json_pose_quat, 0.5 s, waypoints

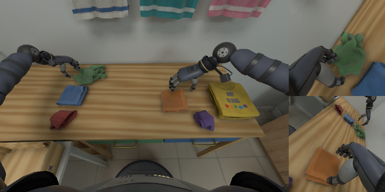R 488 -184 902, 0 0 -100, 2 100 0, 78, tips 15 0 124, 21 93 125, 4 93 125, -13 94 121, -27 92 108. L 656 431 855, 2 -1 -100, -89 46 -2, 54, tips 15 -12 124, 21 -81 125, 4 -81 125, -12 -82 122, -27 -84 109. Base. Head 0 54. Camera 124 0 1355, 58 0 -81, 0 -100 0
{"right": {"position": [0.488, -0.184, 0.902], "rotation": [0.000, 0.009, 1.000, 0.000], "gripper": 0.078, "thumb": [0.015, 0.000, 0.124], "index": [0.021, 0.093, 0.125], "middle": [0.004, 0.093, 0.125], "ring": [-0.013, 0.094, 0.121], "little": [-0.027, 0.092, 0.108]}, "left": {"position": [0.656, 0.431, 0.855], "rotation": [0.006, -0.520, 0.854, -0.011], "gripper": 0.054, "thumb": [0.015, -0.012, 0.124], "index": [0.021, -0.081, 0.125], "middle": [0.004, -0.081, 0.125], "ring": [-0.012, -0.082, 0.122], "little": [-0.027, -0.084, 0.109]}, "base": [0.000, 0.000, 0.000], "head": [0.001, 0.949]}

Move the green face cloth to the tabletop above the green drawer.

{"right": {"thumb": [0.015, 0.001, 0.124], "middle": [0.004, 0.094, 0.125], "little": [-0.028, 0.095, 0.107]}, "left": {"position": [0.659, 0.429, 0.797], "rotation": [0.005, -0.521, 0.854, -0.013], "thumb": [0.015, -0.013, 0.124], "little": [-0.028, -0.084, 0.109]}}
